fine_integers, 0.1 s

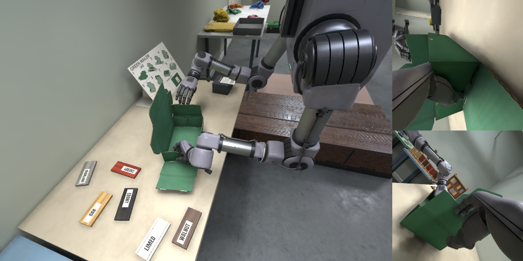R 490 -125 142, 22 51 -83, -10 86 50, 57, tips 15 11 125, 24 82 126, 5 83 125, -14 83 122, -36 84 110. L 468 137 21, 73 8 -68, -9 100 1, 0, tips 16 -42 124, 21 -54 125, 5 -52 126, -11 -49 122, -30 -55 108. Base. Camera 199 642 714, 23 -69 -68, -97 -25 -7
49034,-12520,14203,-593,27925,7788,5670,1505,1082,12463,2369,8225,12557,500,8279,12523,-1396,8255,12196,-3575,8367,10952,46811,13707,2127,-983,23112,634,0,1569,-4154,12404,2107,-5437,12496,500,-5155,12553,-1089,-4872,12197,-2970,-5477,10849,0,0,0

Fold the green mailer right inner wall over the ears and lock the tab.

48882,-12038,13933,-542,27865,8094,5724,1517,1088,12465,2364,8370,12560,500,8295,12542,-1352,8276,12197,-3561,8325,10952,46614,13680,1350,-888,22861,560,0,2051,-7769,10396,1908,-3449,11510,500,-3986,11875,-997,-4256,11897,-3062,-5441,10846,-16,1,0
